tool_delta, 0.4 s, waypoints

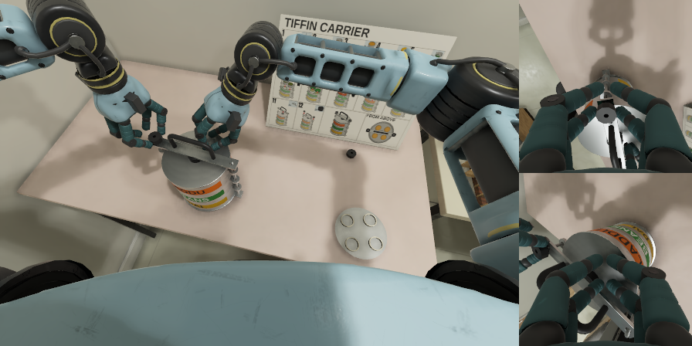R -111 401 290, -51 85 -12, 83 52 20, 3, tips 19 -10 131, 19 9 131, -19 9 131, -19 -10 132. L -242 381 290, 0 100 -1, 50 1 87, 6, tips 19 13 129, 19 -9 128, -19 -18 131, -19 20 131. Base. Head 0 63. Camera 575, 0 89 45, 100 0 0

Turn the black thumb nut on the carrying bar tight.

R500502503500500500510t500500500i500510503m500511503r500500499 L494514500500500593501t500502500i500497500m500507497r500491497 B500500500 E500499
